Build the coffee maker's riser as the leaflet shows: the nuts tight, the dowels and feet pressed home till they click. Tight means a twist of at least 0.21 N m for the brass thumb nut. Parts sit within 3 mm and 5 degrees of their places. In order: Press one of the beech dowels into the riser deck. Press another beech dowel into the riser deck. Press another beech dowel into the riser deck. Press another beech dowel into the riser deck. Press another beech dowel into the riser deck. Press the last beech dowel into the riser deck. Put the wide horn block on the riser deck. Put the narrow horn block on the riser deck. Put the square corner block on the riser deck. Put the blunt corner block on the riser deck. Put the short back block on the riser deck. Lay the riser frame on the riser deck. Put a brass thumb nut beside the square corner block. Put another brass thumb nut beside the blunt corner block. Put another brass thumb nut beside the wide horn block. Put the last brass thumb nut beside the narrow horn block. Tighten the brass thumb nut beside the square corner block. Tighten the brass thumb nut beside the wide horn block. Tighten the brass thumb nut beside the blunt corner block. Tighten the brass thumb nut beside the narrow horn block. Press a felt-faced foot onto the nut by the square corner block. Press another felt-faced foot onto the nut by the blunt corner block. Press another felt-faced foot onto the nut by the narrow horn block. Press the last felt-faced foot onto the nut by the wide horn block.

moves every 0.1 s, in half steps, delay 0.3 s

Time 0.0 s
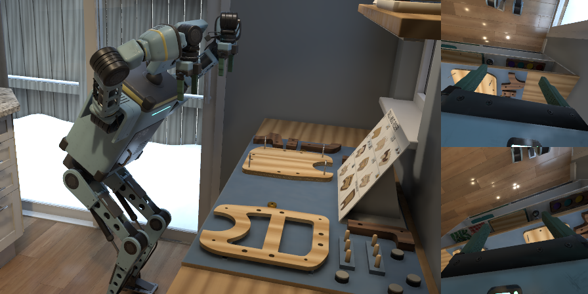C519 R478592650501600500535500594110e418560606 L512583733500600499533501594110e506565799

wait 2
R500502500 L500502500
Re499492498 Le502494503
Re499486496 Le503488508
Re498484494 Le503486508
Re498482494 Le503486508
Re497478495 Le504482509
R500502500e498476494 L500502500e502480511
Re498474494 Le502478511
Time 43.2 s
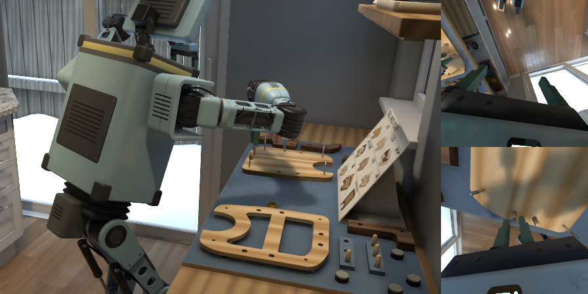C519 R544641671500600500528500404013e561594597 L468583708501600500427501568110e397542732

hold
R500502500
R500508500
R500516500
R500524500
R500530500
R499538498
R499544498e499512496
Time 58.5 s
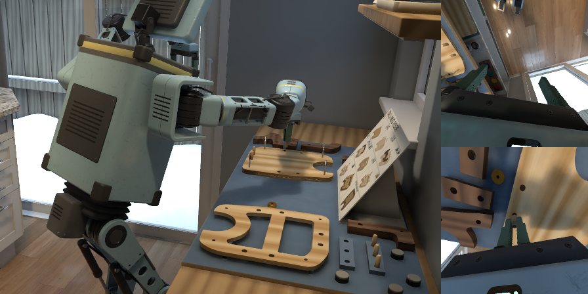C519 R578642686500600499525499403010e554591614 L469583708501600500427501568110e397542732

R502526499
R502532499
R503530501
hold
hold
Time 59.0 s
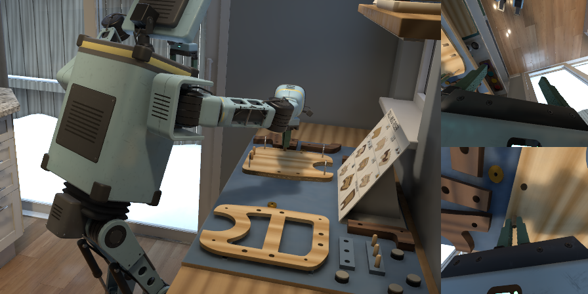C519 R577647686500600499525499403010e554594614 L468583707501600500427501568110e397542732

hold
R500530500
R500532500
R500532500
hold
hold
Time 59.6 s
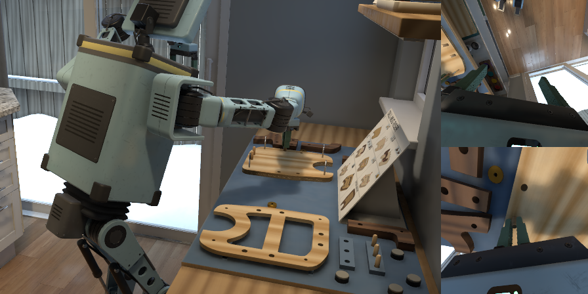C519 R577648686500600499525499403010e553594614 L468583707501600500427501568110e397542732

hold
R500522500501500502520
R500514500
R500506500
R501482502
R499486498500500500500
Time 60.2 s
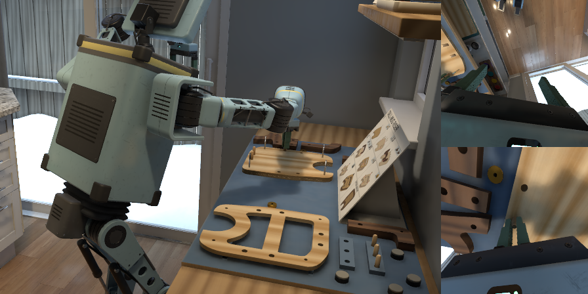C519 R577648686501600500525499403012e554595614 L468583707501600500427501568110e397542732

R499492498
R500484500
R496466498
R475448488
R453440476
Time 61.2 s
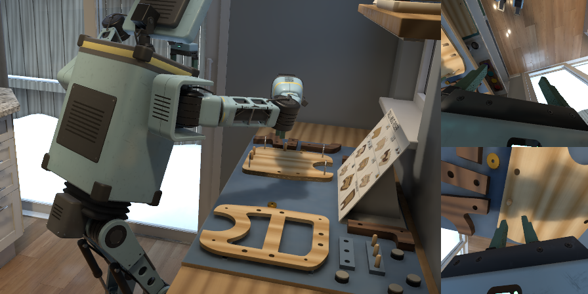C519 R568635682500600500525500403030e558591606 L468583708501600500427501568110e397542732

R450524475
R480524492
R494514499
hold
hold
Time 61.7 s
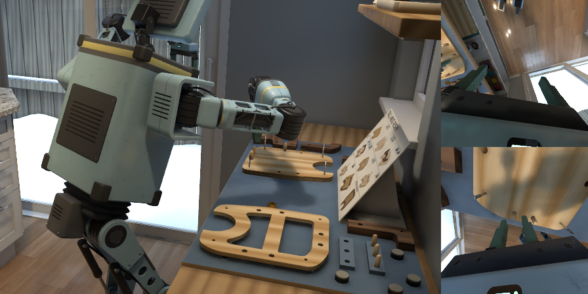C519 R545638671501600500524500403030e561595597 L468583708501600500427501568110e397542732

R500502500498500501494
R498516501
R499530503500498500500
R499538503
R499536503503498501500
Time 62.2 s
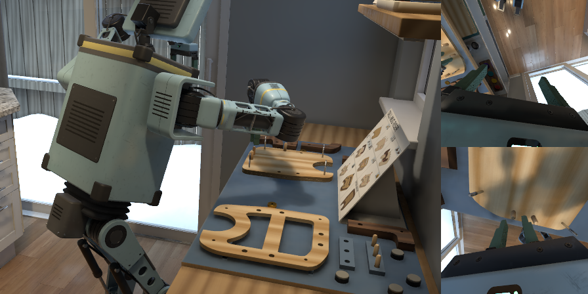C519 R544639670500600499524499403028e561596597 L468583708501600500427501568110e397542732

R501522502
hold
hold
R500500500500500500476
hold
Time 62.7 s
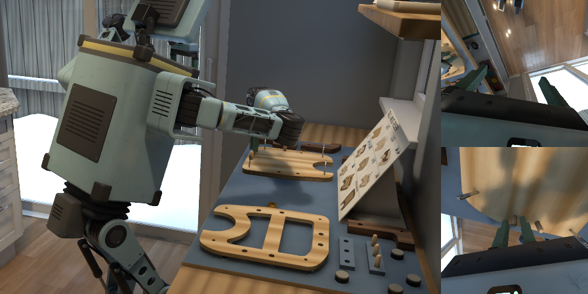C519 R544647671500600500526500403024e560600596 L469583708501600500427501568110e397542732

hold
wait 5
R500508500
R500516500
R500524500
R500532500
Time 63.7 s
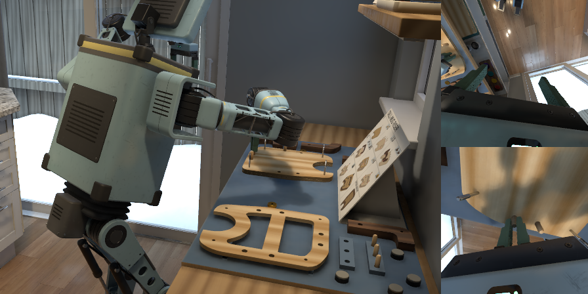C519 R544647671500600500526500403010e560600596 L468583708501600500427501568110e397542732

R500532500498500501500
hold
hold
hold
R498520501498500501520
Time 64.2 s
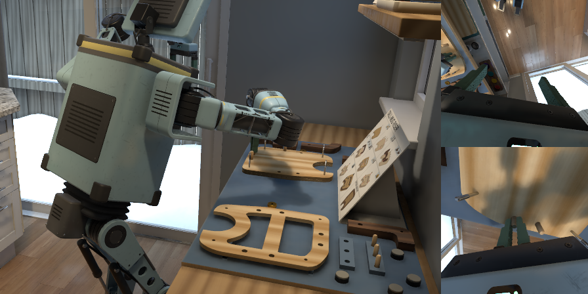C519 R544648671501600500525500403011e560601596 L468583707501600500427501568110e397542732

R498514501
R501498502
R500482500
R499488498
R500494500
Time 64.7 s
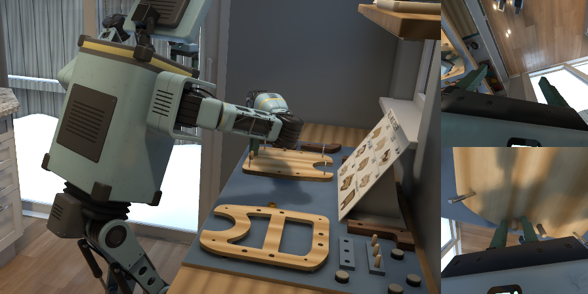C519 R544650671500600499525499403030e560602597 L469583708500600499427501568110e397542732

R500484500
R500466500
R501436497
R506416487e510450493
R518432447e520454451
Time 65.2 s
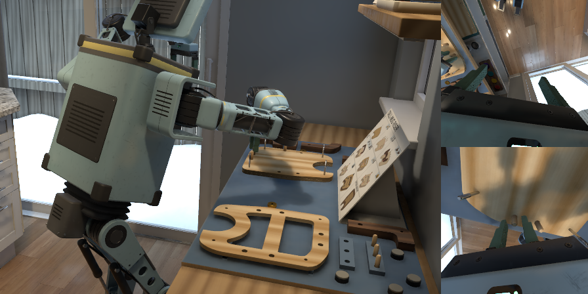C519 R544646671500600499526499403030e560600597 L469583708501600500427501568110e397542732

R531464405
R539488381
R541496377
R539502378
R540502380500498500500
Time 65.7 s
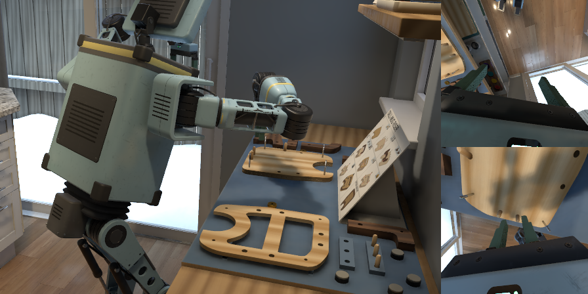C519 R548630657500600500525500403030e564591587 L468583708501600499427501568110e397542732

R541502377
R541502377
R539502378
R540502380
R540502380
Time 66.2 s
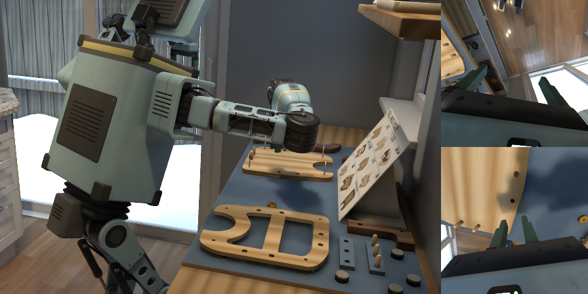C519 R560630623500600500526500404030e562589551 L468583708501600500427501568110e397542732

R540502380
R540502380501500502500
R542502379e427470426
R542502379e430478438
R542502379
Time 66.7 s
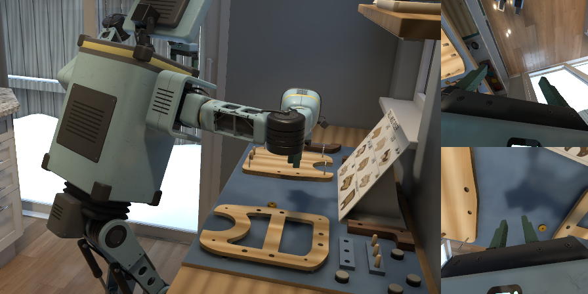C519 R570631590500600500527500404030e546581520 L468583708501600500427501568110e397542732

R542502379
R540502380
R542500379499498498500e457490475
R546502381e470498484
R555502384e486500493
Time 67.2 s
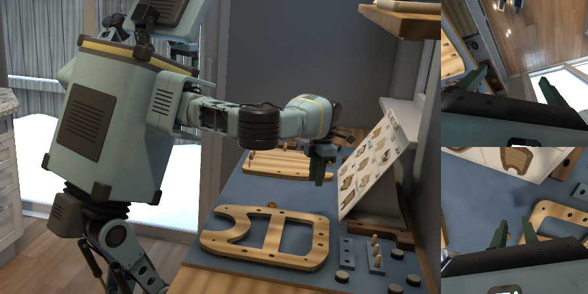C519 R581631556499600500527501404030e528573504 L468583708501600500427501568110e397542732

R566502389e511504505
R578500398497500499500e530510516
R585504408e550514529
R581516420e555520536
R566528437497500499500
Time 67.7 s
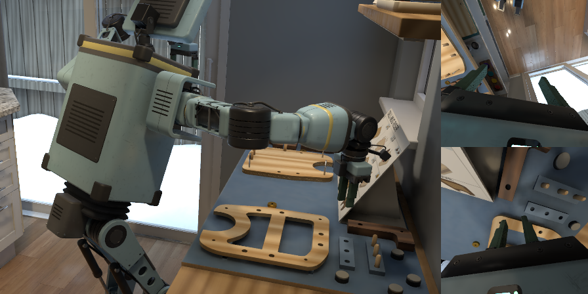C519 R596631524499600500527500404030e522572500 L468583708501600500427501568110e397542732

R539534465
R515532490
R503520501
R501508504499500498500
hold
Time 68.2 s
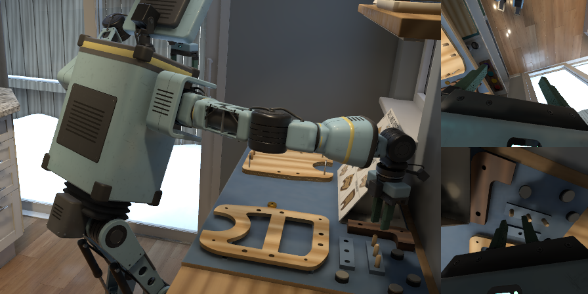C519 R611637507499600499527499404030e535577508 L469583708501600500427501568110e397542732

hold
R498508504
R495520511
R495534511
R496542505
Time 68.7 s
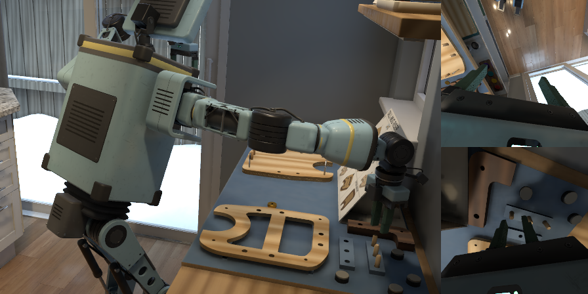C519 R611639508500600498527499404030e535577509 L469583708501600500427501568110e397542732

R498538504
R499528503
R500514500
hold
R500500500
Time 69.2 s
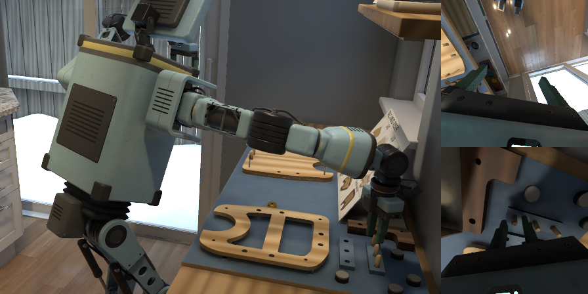C519 R610648509500600498527498404030e535577509 L469583708501600500427501568110e397542732

R500500500500502500470
hold
hold
hold
hold
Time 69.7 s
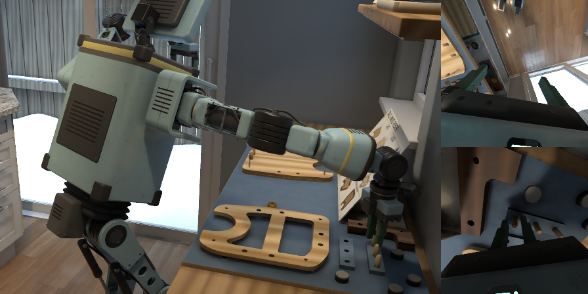C519 R610649509500600498526498404019e535578509 L468583708501600500427501568110e397542732

hold
R500486500
R501466502
R499434503500498500500
R494410506
R470408527e471488478
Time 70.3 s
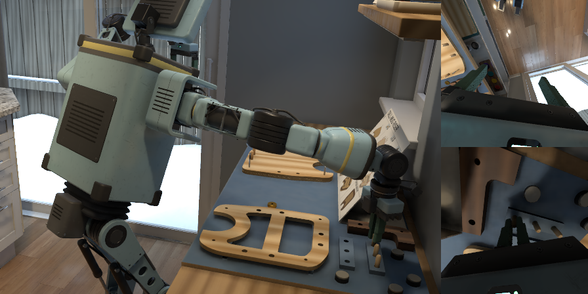C519 R610647509500600498526498404010e535577509 L469583708501600500427501568110e397542732

R444426554e456488469
R424458577e450482468
R415486592e453486473
R423500604e473496484
R436504614
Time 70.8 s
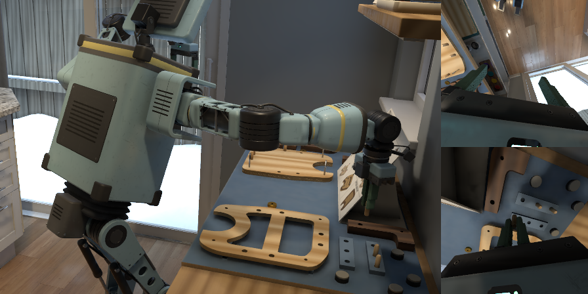C519 R603626518501600498527498404010e528574504 L469583708500600500427501568110e397542732

R451502621
R459502626
R463502628501502502500
R465502624
R466502626
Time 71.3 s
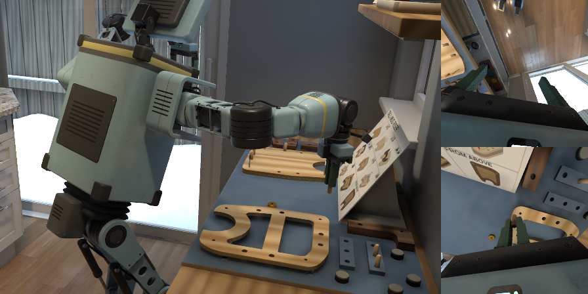C519 R586625547501600498527498404010e523572501 L468583708500600500427501568110e397542732

R466502626
R466502623
R466500623
R466500623
R466500623e566530603
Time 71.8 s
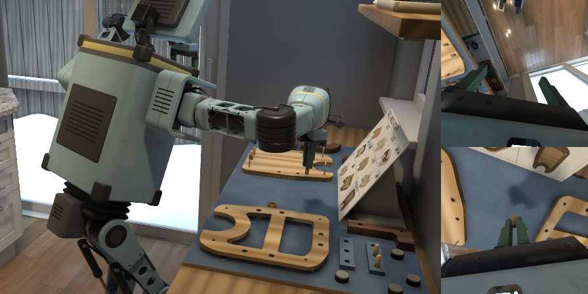C519 R577626582501600499526498403010e540577513 L469583708500600500427501568110e397542732

R468500625
R469506619
R473534597
R482558567
R492558534
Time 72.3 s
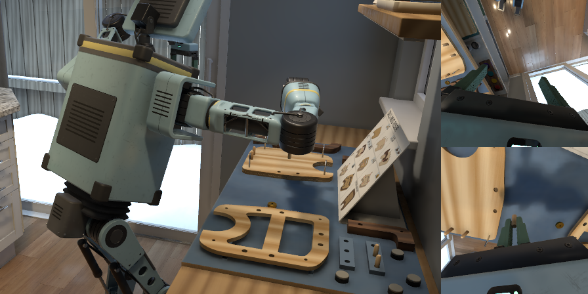C519 R568626616500600499526499403010e558586538 L469583708501600500427501568110e397542732

R498542511
R500522500
hold
hold
hold
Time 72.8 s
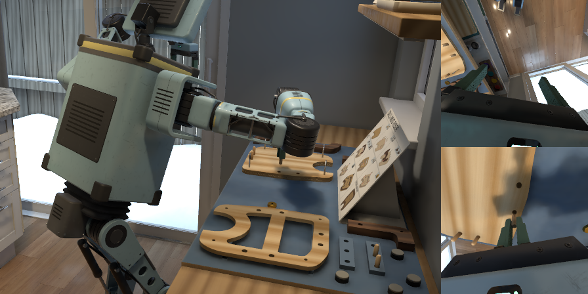C519 R564638629500600499526499403010e562593553 L469583708501600500427501568110e397542732

R500512500
R498524501
R497532499
R500532500
R500532500
R500530500
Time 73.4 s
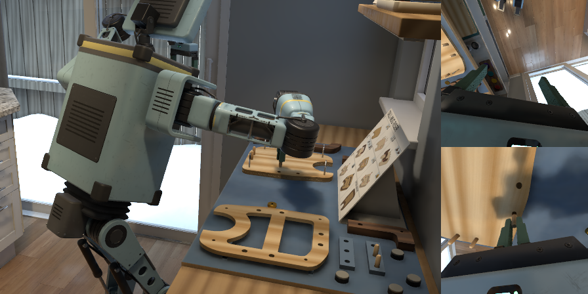C519 R564641628500600499526499403010e562594553 L468583708501600500427501568110e397542732

R500532500
R500534500e500504500
R502536499
R499530498
hold
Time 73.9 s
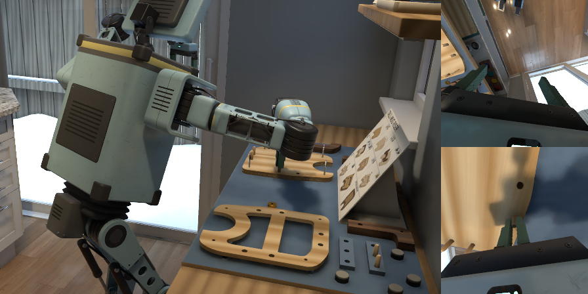C519 R564647628501600500526499403010e561596552 L468583707501600500427501568110e397542732

hold
R499510498499500503520
R499502498
R501494502
R500488500
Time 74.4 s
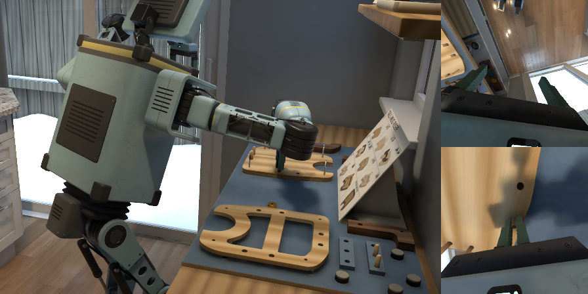C519 R564648628501600500526499403011e562595552 L468583708501600500427501568110e397542732

R500480500
R500464500
R502434496
R504414485
R516432444
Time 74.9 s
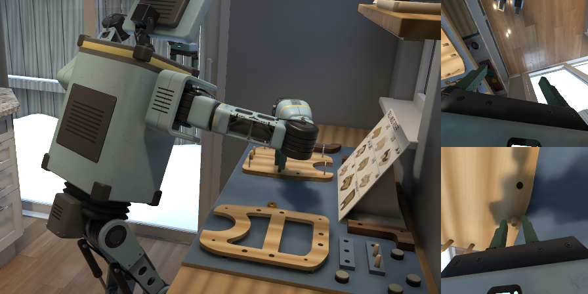C519 R564646628500600499526499403030e562595552 L468583708501600500427501568110e397542732

R525464400
R531490376
R533500372
R533502372
R534502374
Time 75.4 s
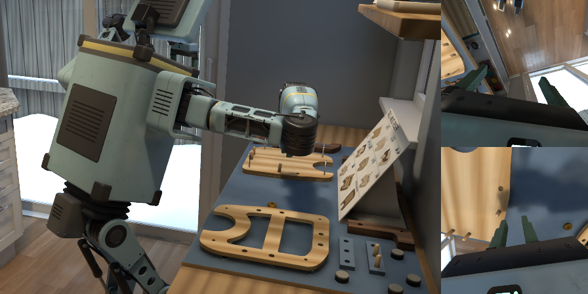C519 R568630613500600500526500403030e559588541 L468583708501600499427501568110e397542732

R534502374500500500500
R534502374e426468429
R534502374
R536502373
R534504374500498500500
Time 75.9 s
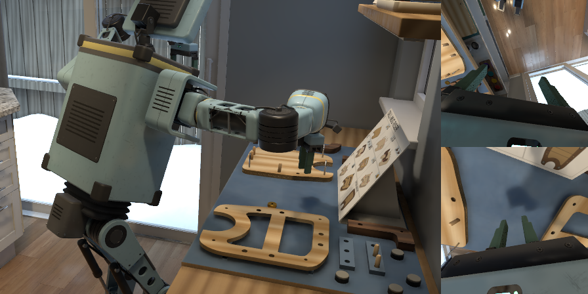C519 R577630578500600499526499403030e541577514 L468583708501600499427501568110e397542732

R534502374e448486469
R537502375e458494477
R542502376e474496486
R551500378e492500496
R556500381e508504504
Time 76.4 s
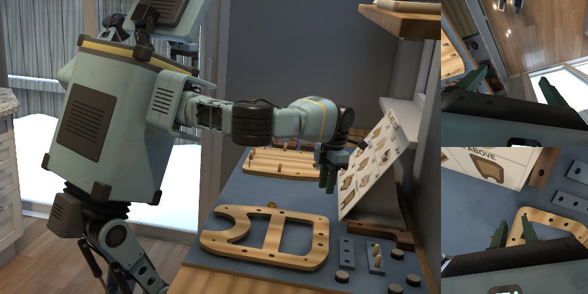C519 R586631543500600500527500404030e524571501 L468583708501600500427501568110e397542732

R561502383e523510513
R564504386497500499500e538514521
R558514399e547518527
R548528417
R530536454
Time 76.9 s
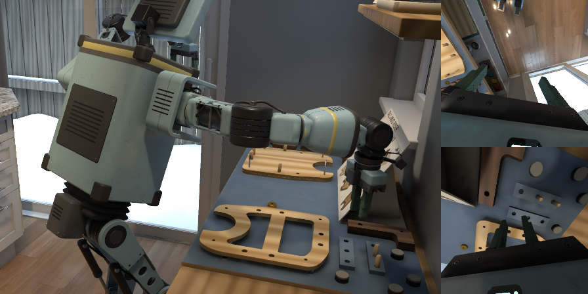C519 R600631510499600500527500404030e523572501 L468583708501600500427501568110e397542732

R512534485
R503522501
R499508503499500498500
hold
hold
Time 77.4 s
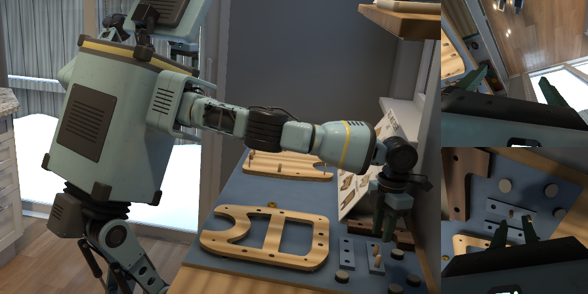C519 R608638495499600499527499404030e533576507 L469583708501600500427501568110e397542732

hold
hold
R499508506
R497520509
R497534509
R499542506
